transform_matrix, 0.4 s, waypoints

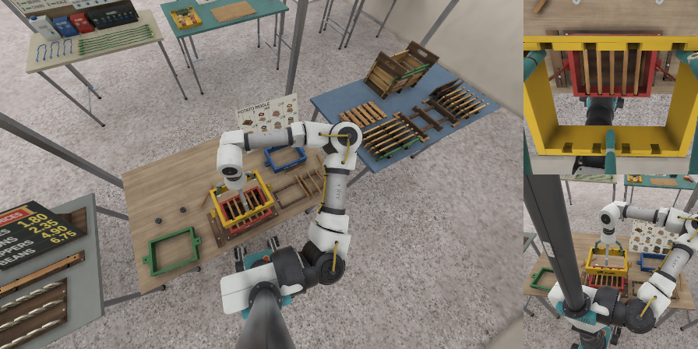R 381 7 293, -2 1 -100, -32 -95 0, 175, tips 0 -102 196, 88 51 196, -74 42 201. Base. Camera 96 -22 1053, 42 -11 -90, -26 -97 0
matrix: 0.949 -0.316 -0.019 0.381 -0.316 -0.949 0.010 0.007 -0.021 -0.003 -1.000 0.293; gripper: 0.175; thumb: 0.000 -0.102 0.196; index: 0.088 0.051 0.196; middle: -0.074 0.042 0.201
base: 0.000 0.000 0.000

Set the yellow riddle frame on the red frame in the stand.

matrix: 0.951 -0.307 -0.020 0.380 -0.307 -0.952 0.003 0.007 -0.020 0.003 -1.000 0.285; thumb: 0.000 -0.107 0.194; index: 0.122 0.050 0.181; middle: -0.126 0.065 0.172
base: 0.000 0.000 -0.001
